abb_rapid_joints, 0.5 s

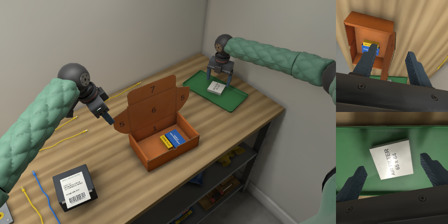R joints 33 63 -39 67 70 -78 -109, 730 -793 53, 0 0 -100, -97 -25 0, 93. L joints 66 14 -74 86 77 -81 -37, 783 -179 227, -8 -33 -94, 97 -23 0, 50. Torso joints 864. Base. Camera 184 150 920, 48 -51 -72, -72 -69 1
T_ROB_R: MoveAbsJ [32.6,63.0,-39.3,67.4,69.9,-77.8,-109.1], vmax, fine, tool0;
T_ROB_R: g_MoveTo 93.3;
T_ROB_L: MoveAbsJ [65.9,14.1,-74.2,85.7,77.2,-80.6,-36.8], vmax, fine, tool0;
T_ROB_L: g_MoveTo 50.2;
Set_torso [864.0];
Set_base [0.0,0.0,0.0];

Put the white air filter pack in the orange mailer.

T_ROB_R: MoveAbsJ [31.3,61.6,-39.6,66.1,69.3,-75.8,-109.3], vmax, fine, tool0;
Set_base [0.1,-0.1,0.0];
